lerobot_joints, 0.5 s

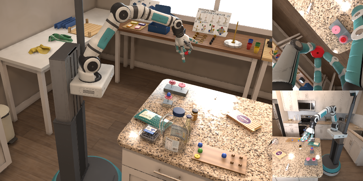R joints -35 28 82 -2 43 -119, 646 404 366, 39 24 -89, -85 47 -24, 28, tips 0 -22 146, 100 -32 139, 13 18 146, -12 18 146, -102 -33 138. Torso joints 845. Base. Camera 603 -1543 1204, -13 84 -52, 98 18 4
{"j1.pos": -34.7, "j2.pos": 27.6, "j3.pos": 82.2, "j4.pos": -1.6, "j5.pos": 42.8, "j6.pos": -118.6, "grip.pos": 18, "thumb_x.pos": 0.0, "thumb_y.pos": -21.5, "thumb_z.pos": 146.2, "index_x.pos": 100.3, "index_y.pos": -32.4, "index_z.pos": 138.6, "middle_x.pos": 13.1, "middle_y.pos": 18.1, "middle_z.pos": 146.2, "ring_x.pos": -12.5, "ring_y.pos": 18.3, "ring_z.pos": 145.9, "little_x.pos": -101.7, "little_y.pos": -33.2, "little_z.pos": 137.8, "t1.pos": 844.5, "forward.pos": 0.0, "left.pos": 0.0, "turn_left.pos": 0.0}

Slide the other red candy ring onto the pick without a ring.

{"j1.pos": -34.8, "j2.pos": 27.8, "j3.pos": 81.9, "j4.pos": -1.6, "j5.pos": 42.9, "j6.pos": -118.5, "grip.pos": 8, "thumb_x.pos": 0.0, "thumb_y.pos": -19.4, "thumb_z.pos": 145.6, "index_x.pos": 100.4, "index_y.pos": -32.6, "index_z.pos": 138.5, "middle_x.pos": 11.7, "middle_y.pos": 16.6, "middle_z.pos": 145.4, "ring_x.pos": -11.3, "ring_y.pos": 16.5, "ring_z.pos": 144.9, "little_x.pos": -100.9, "little_y.pos": -32.3, "little_z.pos": 138.8, "t1.pos": 844.6, "forward.pos": 3.0, "left.pos": 10.9, "turn_left.pos": 0.0}
